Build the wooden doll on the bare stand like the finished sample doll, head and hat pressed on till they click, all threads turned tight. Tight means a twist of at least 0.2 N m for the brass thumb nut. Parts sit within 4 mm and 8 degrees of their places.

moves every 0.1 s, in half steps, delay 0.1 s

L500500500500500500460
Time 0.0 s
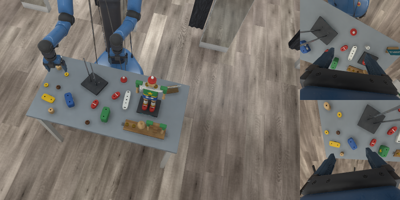C564 R370830461500600500600500502094e381795537 L465837484500600500600500502094e488801557

R505506495500508500500 L510504498500494500460
R511516486502518500500 L527510495498482500460
R520526476504532499500 L547516491498470500500
R526532468508542498500 L563520488498462498471
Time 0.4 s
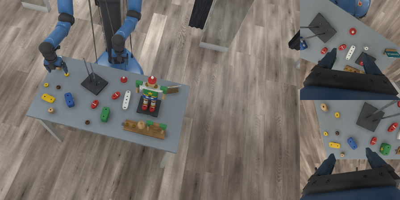C564 R371832459500600501600500492094e381794536 L469839484500600499599500511073e489801558

R534532465514550497500 L578522483498452498500
R542528465519556492500 L590524480500444500500
R548520474524558487500 L596522479502438502500
R552508484529556482500 L598516479505438503500
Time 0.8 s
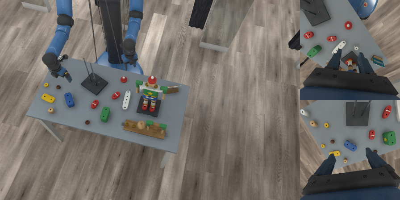C564 R381839451509598515586500449094e382786522 L489845479500600500585500553051e493801558

R553498492532554475500 L596510479507438505500
R556494495529554472500 L594506480507438507500
R556492495526554468500 L590500480508440511500
R554490496524552465500 L588494481509440515500
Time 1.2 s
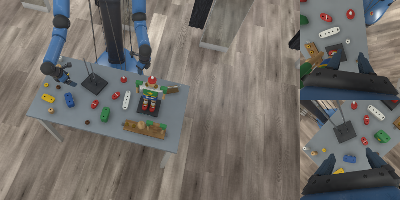C564 R392839450533591527562500422094e381779514 L508846475494600504556500583051e498800552

R552490494519552462500 L586490479507440517500
R551492490515552460500 L584486482506442519500
R547492489513548461500 L582478484505442524500
R541492490507542464500 L584470484501444526500
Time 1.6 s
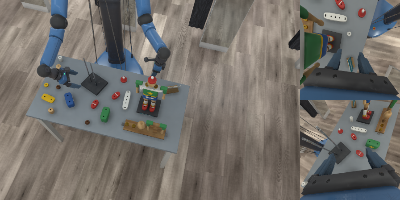C564 R403837448566573519527500404094e377778514 L527844471478597503513500599051e508796543

R531494492504536471500 L584464484497446529500
R523496493502528477500 L585456486494446532500
R513496495499516486500 L587446485490448533500
R506498499499506494500 L587440487488450533500
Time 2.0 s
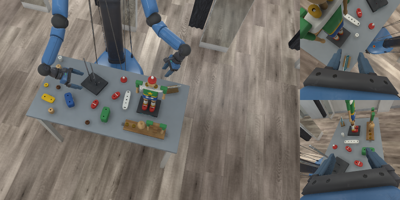C564 R410836446583556502503500400094e376784521 L548834467455588484467500594051e525789539

R500500500 L581440488486456531500
L573442490483462528500
L560450492484470523500
L546460495487478517500
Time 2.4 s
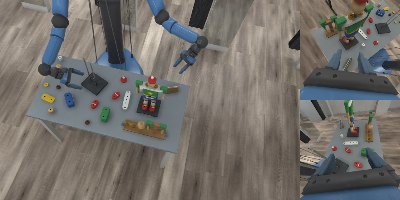C564 R410836446583556502502500400094e376785521 L564821465445573460441500581051e536784541

L528474497492486510500
L510488500
hold
hold
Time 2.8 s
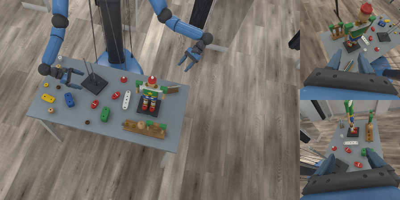C564 R410836446583556502502500400094e376785521 L568818464445569454436500577051e539783542

hold
R500502500 L500504500
R500510502e500514502 L500512500e500512500
R500522502e500528502 L500524500e500526500
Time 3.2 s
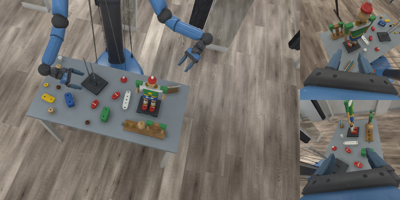C564 R410837446583556502502500400094e376785521 L568819464445569454436500577051e539784542

R500534500e500538502 L498534500e498538500
R500542498e500540498 L500542500e498542500
R500552500e500540498 L500552500e500544502
R500550500e500540498 L500550500e500542500
